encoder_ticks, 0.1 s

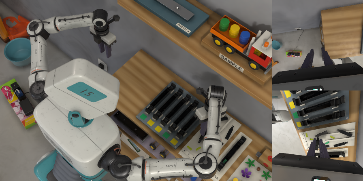R joints 100 50 -93 85 98 -108 -35, 466 -331 86, -20 -9 -98, 93 -34 -15, 15. L joints 101 56 -82 104 100 -105 -129, 438 281 132, 0 0 -100, 3 -100 0, 35. Torso joints 246. Base. Camera -254 -656 1734, 35 37 -86, 70 -71 -2
3189,2613,989,3018,3169,823,1655,15,3193,2688,1120,3229,3189,853,583,35,246,0,0,2048

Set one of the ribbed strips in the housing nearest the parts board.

3205,2588,959,3009,3185,838,1475,10,3191,2689,1119,3231,3187,855,583,35,248,0,0,2048
